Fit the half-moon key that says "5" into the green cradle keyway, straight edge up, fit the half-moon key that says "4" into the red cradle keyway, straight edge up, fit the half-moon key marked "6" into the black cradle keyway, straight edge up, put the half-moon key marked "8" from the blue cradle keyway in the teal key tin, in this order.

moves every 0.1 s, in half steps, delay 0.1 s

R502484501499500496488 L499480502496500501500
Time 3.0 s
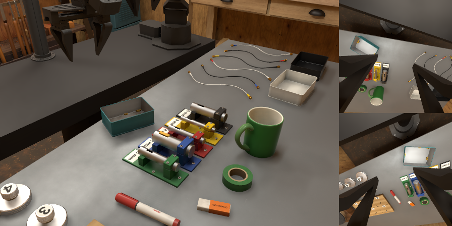C533 R453565416498600500565502576066 L484554464500600502566498576066

R501496503496504494500
R502514507485510495488 L499480502496500501493
R501544515472518490500 L502490494495502502500
R501574522457526485488 L507510486497508503493
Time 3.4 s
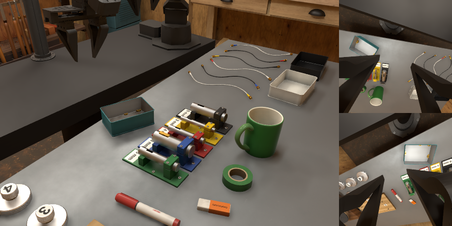C533 R453569416500600490571507570032 L484554464500600502566498575052

R502594526449528476500 L510536463497514503500
R504600527445526468489 L516566442497518503493
R507602523448520461500 L519588426496522505500
R510602520452514456500 L520596418494524506493
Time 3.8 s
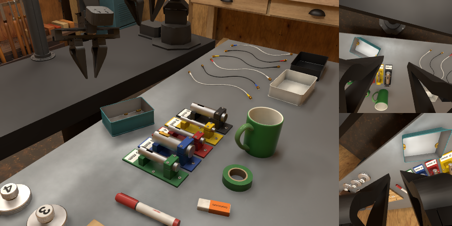C533 R454584420509593464583513555020 L485564457499600503573498568045

R511594518460506457500 L520598416491524508500
R509582516469500462500 L520598418489524507500
R508560513480496472500 L518596417487524506500
R506538506489496483500 L517592413485526507500
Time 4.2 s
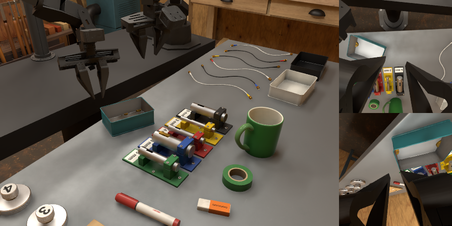C533 R454599422525581447587505549020 L487583445496600502582502557038

R505518504 L517580415481524506500
R504504501 L517562419479520505497
L516540436480514504500
L511522457486508504500
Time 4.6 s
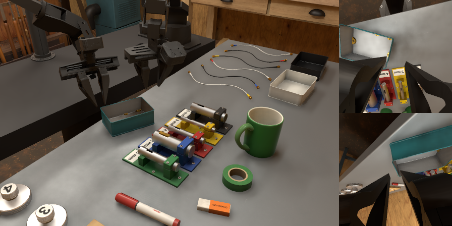C533 R455603422528579445586504550020 L490599433494600495589508545035

L506506477491504501500
hold
L504484489
hold
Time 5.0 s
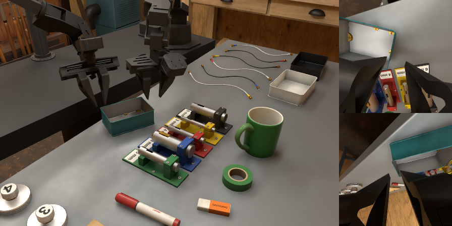C533 R455603422528579445586504550020 L490602432493600495589508545035

hold
R502498501 L505486491
R504508495 L504498493496500501500
R506518494501500496500 L506514494
R506524494 L506528494
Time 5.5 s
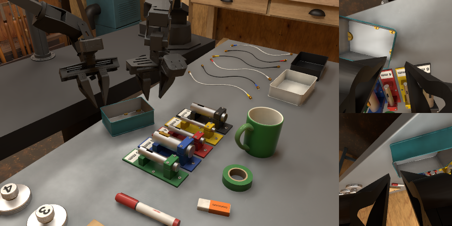C533 R455604422528579446586504551020 L490603432493600494589509544035

R507520492 L508534494
R506512494499502496487 L508534494
L510524497
L508512496
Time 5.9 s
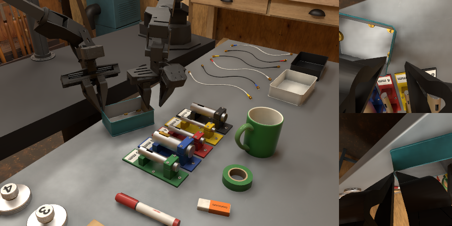C533 R455608422529579445587503550004 L490610432493600495589508544035

R503494497501500498500 L508502496
hold
hold
R503492497501500498495 L506488496
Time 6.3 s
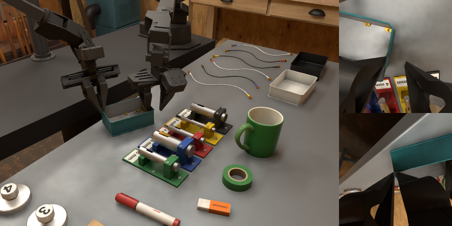C533 R455608422529579445586503550004 L490612432493600494589508544035

hold
hold
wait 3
L505490498
L505492498
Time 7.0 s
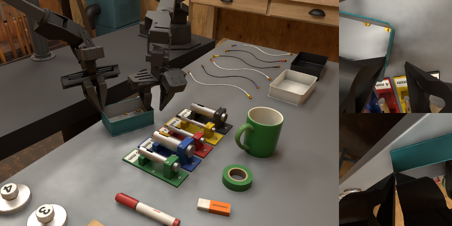C533 R455608422529579445586503550001 L490612432493600495589508544035

L508494496
L508494494496498501500
L508498494
L506502494
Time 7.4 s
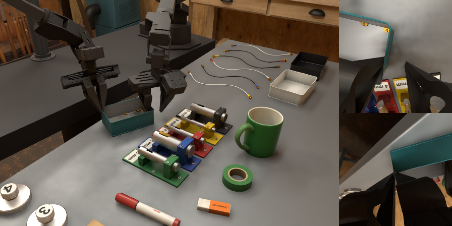C533 R455608422529579445586503550001 L490614432493600495589508544035

L498500495
L489496496
L479488495496500501500
L468482493
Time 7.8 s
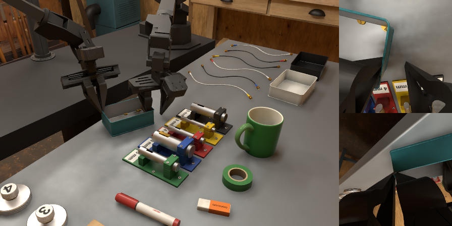C533 R455608422529579445586503550001 L490615432493600494589509545035

L460482493
L452482492495502502500
L452482492
L459482490
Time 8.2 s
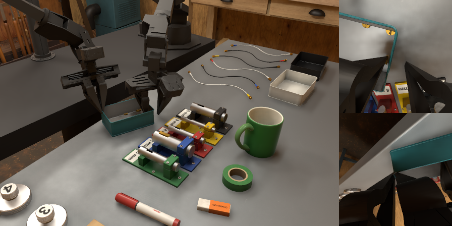C533 R455608422529579445586503550001 L487615432493600494589509545035

L472482490
hold
hold
hold
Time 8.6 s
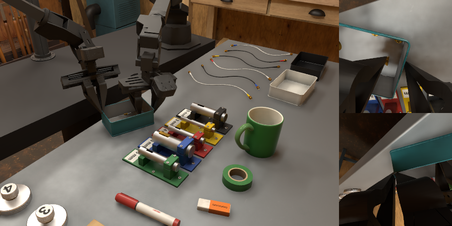C533 R455608422529579445586503550001 L484615432493600494589509545035

R505492498501500498517 L488478492
R504488499 L488474492
R504478506501500496500 L488474492493502502500
R502466511504498493500 L489470490
R497452509508496494500 L491452489491502501500
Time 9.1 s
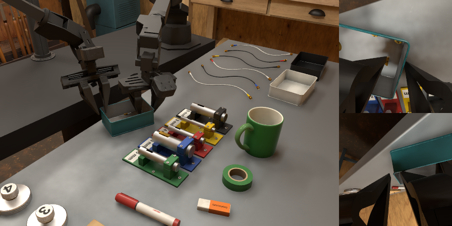C533 R455608422528579445587504550018 L484615432493600494589509545035

R490438505517496500500 L494430487489502502500
R482432490535494508500 L500406487487500502500
R479430469555494517500 L505384485485502501500
R482428447573494517500 L501376485480514502500
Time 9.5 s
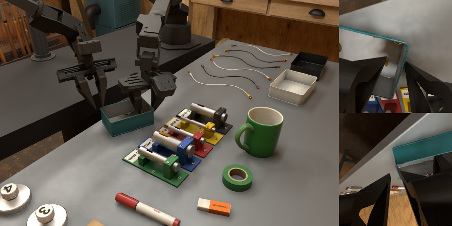C533 R452602422526585455584503554018 L484613433493600495589509545035

R484426435583496510500 L495386490479532499496
R486422432589496495500 L491406489476558496500
R484420431587496479497 L490426492477580492500
R487418426579500462500 L486448491480594491500
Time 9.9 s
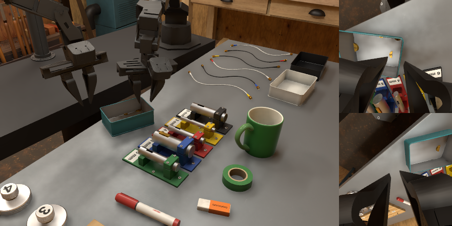C533 R449593412519598497581486557017 L484603432493599490596510524031

R489418422567506447500 L484460492482600490496
R489420416554514434500 L482462492483602488500
R488424413541520430500 L482460490483602488500
R489434422527522435500 L481458489483602488500
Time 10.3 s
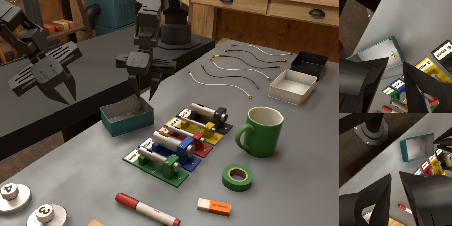C533 R446583399543585531571447546015 L483602432493599489595504468027

R492446436516522446500 L481456489483600488500
R496460463508516465500 L483460488485590488500
R500472481 L485468488486576491497
L488478492491550495500
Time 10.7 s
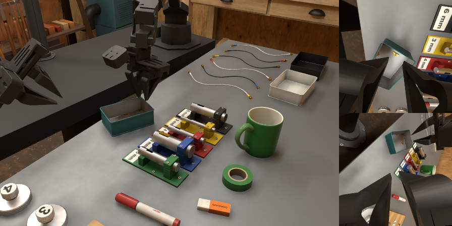C533 R444577389566568532559427534015 L481601432493599488563495423026

L491490495495528496500
L493490496
L494486494
hold
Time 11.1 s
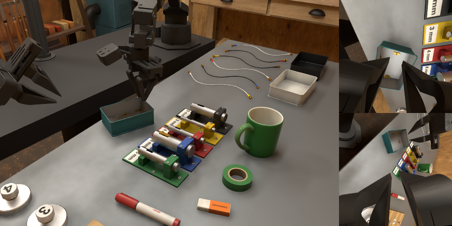C533 R444576389567567532558425532015 L481602432493599489550494414024

hold
L489492488494506500500
L489504483492506499500
L486520485494506500500
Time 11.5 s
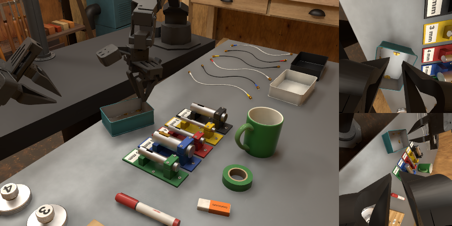C533 R444576389567567532558425532015 L481603431493599489549493413024

L486530487
L486534491
L490534492498504499500
L491526495
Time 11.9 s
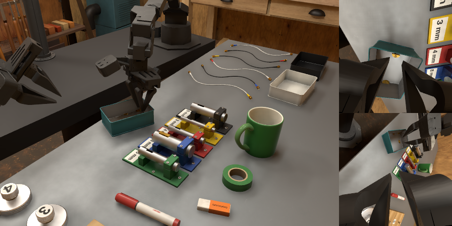C533 R444576389567567532558425532015 L480610430493599488548492413024

L493514496
L492500493496502501500
L491496495
hold
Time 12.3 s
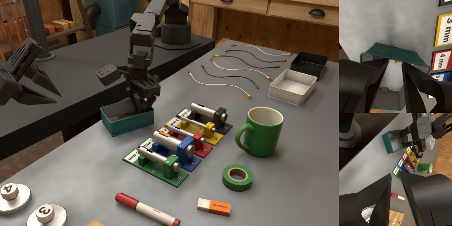C533 R444576389567567532558425532015 L480614430494599488548493412024

L492492497
L492490497
hold
hold
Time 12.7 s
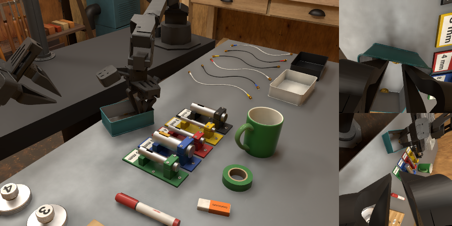C533 R444576389567567532558425532015 L480615430494599488548493412024

hold
L493486496496502501500
L493484496
L499482491495500502500
L502480488493498502500
L505480487
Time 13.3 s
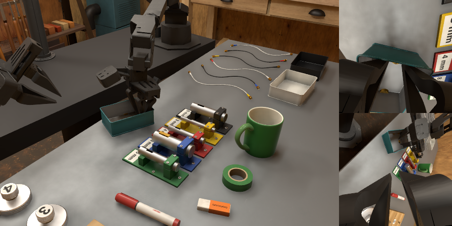C533 R444576389567567532558425532015 L480615430493599488548493412024

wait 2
L505470491
L505464491496498501500
L506468494497498501500
L506470494
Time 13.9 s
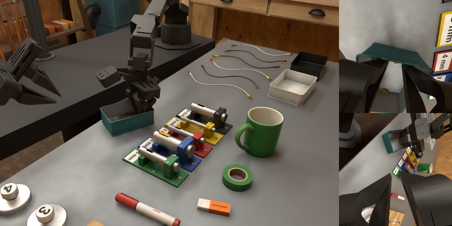C533 R444576389567567532558425532015 L480615430494599489548493412024

L508464490
L506456487491498501500
L506456487489498501500
L506460487
L505474491491498501500
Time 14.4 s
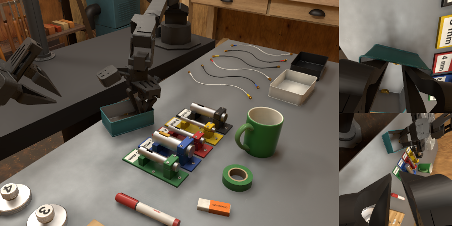C533 R444576389567567532558425532015 L480615430494599489548493413024

L504484493496498501500
L504488493
L504490493
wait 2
L504462489493498502500
L501440485489498502500
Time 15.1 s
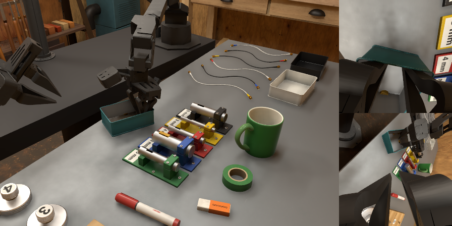C533 R444576389567567532558425532015 L480616430494599489548493413024

L496450486490498503500
L491462489493500502500
L487468487
L488470485
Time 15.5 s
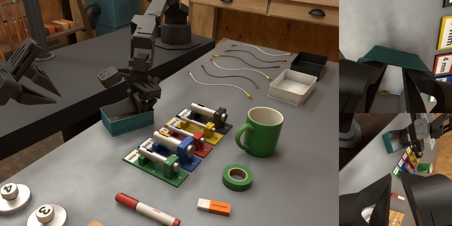C533 R444576389567567532558425532015 L480615430494599489548493413024

L489480490493500502500
L490490492496500501500
L491494495
L491496495
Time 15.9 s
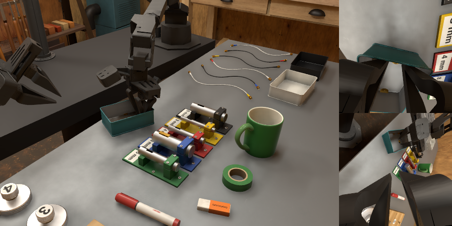C533 R444576389567567532558425532015 L480616430494599488548493413024

hold
hold
L491490495497500501491
hold
L491490495497500501496
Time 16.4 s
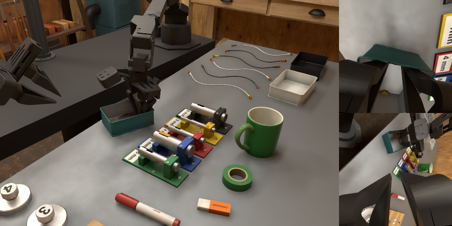C533 R444576389567567532558426532015 L480616430494599488548493413018

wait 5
L492462493493500502500
R501488496 L494434492490500503500
L501408492489500502500
L507384492489498502500
L508374494485488506500
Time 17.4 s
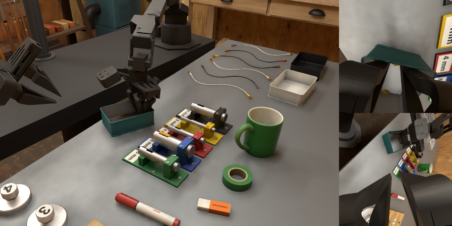C533 R444576389567567532558425532015 L480613430494599489548493413017

L508376494485476512500
L507392492482452521500
R503486499499500496500 L504414493485432531500
R516484510499496497500 L501430490489416538500
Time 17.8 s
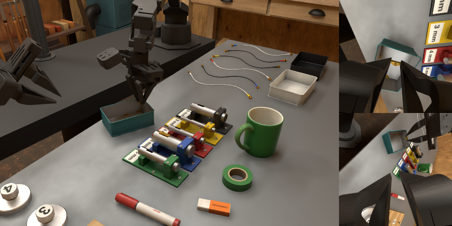C533 R444576389567567532558425532015 L480602431490598485562494422017

R532478524497490501500 L499436489492410542500
R561470549495478502500 L498438487498408544500
R583462571492468504500 L498438487501406545500
R597456586492460506500 L496438486505406548500
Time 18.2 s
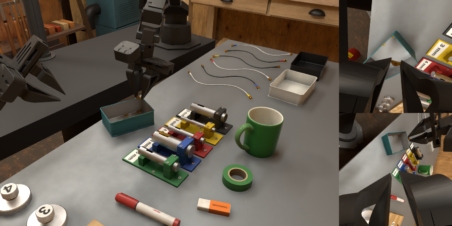C533 R451575395562569537558428538015 L479599430478595477594515469017

R603454593492458506500 L496436486505408548500
R602458592492458504500 L497436484508408549500
R597468588493462502500 L497436484510410550500
R581494577496470499500 L499436485512410551500
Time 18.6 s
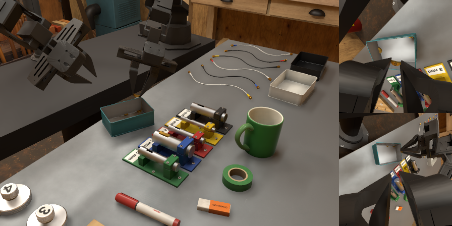C533 R464571408550573546552432551015 L478597429469591472592537516017

R566518565497480497500 L501436485514410551500
R549538549499490497500 L501434485516410552500
R536542536499496497500 L499434485518412553500
R526528524 L499434485519412555500
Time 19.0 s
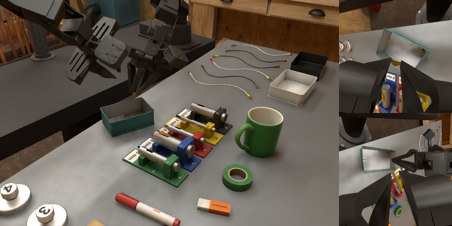C533 R473577417543575550548434558015 L477595428461585466558552563017

R520510515499500496500 L499436485521414556500
R513496511 L501436484523414557500
L501436484523416557500
L503434484524416559500
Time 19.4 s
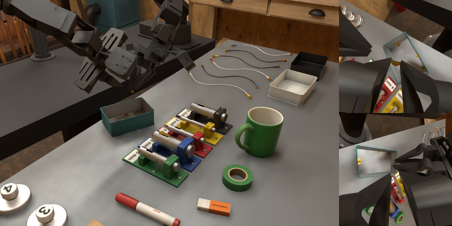C533 R475582419543575550548434558015 L476592426455579459504547588017

L503434486525418562500
L503436486527420562500
L505436485526424560500
L506440487521436550500
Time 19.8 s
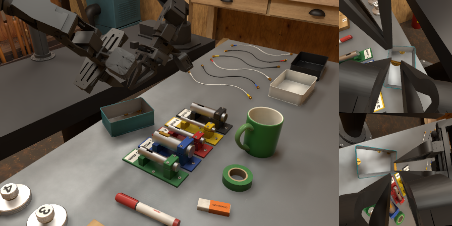C533 R475582419543575550548434558015 L476590425450573453451521584017

L506442489514452539500
L507444492504470525500
L506448494
hold
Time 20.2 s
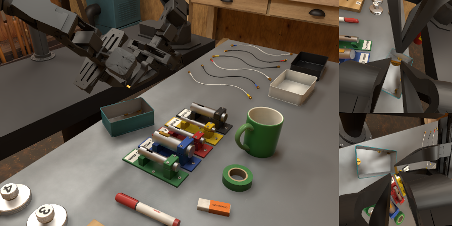C533 R475582419543575550548434558015 L476588424449569449429500570017

hold
R508480509498504495500
R506480513496510494500
R507494517495510496500
